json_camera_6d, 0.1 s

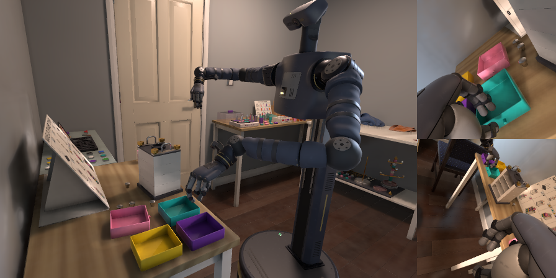R -52 -196 1368, -3 97 26, -7 25 -96, 29, tips 15 25 124, 24 69 125, 6 69 125, -10 40 66, -22 40 59. L -41 194 761, -25 96 12, 80 13 59, 16, tips 15 -31 124, 23 -62 126, 6 -62 125, -10 -40 66, -22 -39 59. Base. Camera 437, 3 -96 -26
{"right": {"position": [-0.052, -0.196, 1.368], "rotation": [0.997, 0.051, -0.064, -0.075, 0.253, -0.965], "gripper": 0.029, "thumb": [0.015, 0.025, 0.124], "index": [0.024, 0.069, 0.125], "middle": [0.006, 0.069, 0.125], "ring": [-0.010, 0.040, 0.066], "little": [-0.022, 0.040, 0.059]}, "left": {"position": [-0.041, 0.194, 0.761], "rotation": [-0.552, -0.237, 0.799, 0.797, 0.132, 0.590], "gripper": 0.016, "thumb": [0.015, -0.031, 0.124], "index": [0.023, -0.062, 0.126], "middle": [0.006, -0.062, 0.125], "ring": [-0.010, -0.040, 0.066], "little": [-0.022, -0.039, 0.059]}, "base": [0.000, 0.000, 0.000]}

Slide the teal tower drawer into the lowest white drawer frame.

{"right": {"position": [-0.052, -0.196, 1.368], "rotation": [0.997, 0.051, -0.064, -0.075, 0.253, -0.965], "gripper": 0.029, "thumb": [0.015, 0.025, 0.124], "index": [0.024, 0.069, 0.125], "middle": [0.006, 0.069, 0.125], "ring": [-0.010, 0.040, 0.066], "little": [-0.021, 0.040, 0.059]}, "left": {"position": [-0.044, 0.212, 0.761], "rotation": [-0.552, -0.237, 0.799, 0.797, 0.134, 0.590], "gripper": 0.016, "thumb": [0.015, -0.031, 0.125], "index": [0.023, -0.062, 0.126], "middle": [0.006, -0.062, 0.125], "ring": [-0.010, -0.040, 0.066], "little": [-0.021, -0.040, 0.060]}, "base": [0.000, 0.000, 0.000]}
